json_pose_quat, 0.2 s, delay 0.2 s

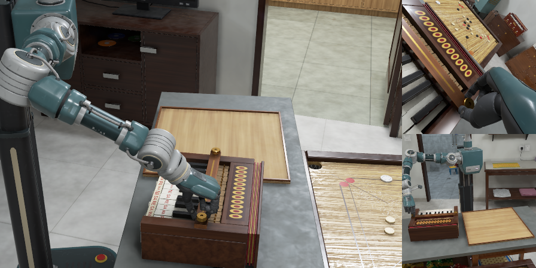R 418 -560 147, 1 -1 -100, 100 9 1, 7, tips 18 31 124, 16 61 125, 6 45 69, -10 42 62, -22 41 56. Base. Camera 257 -1617 960, 13 86 -49, 99 -13 2
{"arm": {"position": [0.418, -0.560, 0.147], "rotation": [0.007, 0.676, 0.737, -0.001], "gripper": 0.007, "thumb": [0.018, 0.031, 0.124], "index": [0.016, 0.061, 0.125], "middle": [0.006, 0.045, 0.069], "ring": [-0.010, 0.042, 0.062], "little": [-0.022, 0.041, 0.056]}, "base": [0.000, 0.000, 0.000]}

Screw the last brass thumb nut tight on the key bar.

{"arm": {"position": [0.417, -0.562, 0.147], "rotation": [0.008, 0.676, 0.737, -0.001], "gripper": 0.014, "thumb": [0.009, 0.027, 0.124], "index": [0.022, 0.067, 0.126], "middle": [0.006, 0.045, 0.068]}, "base": [0.000, 0.000, -0.001]}
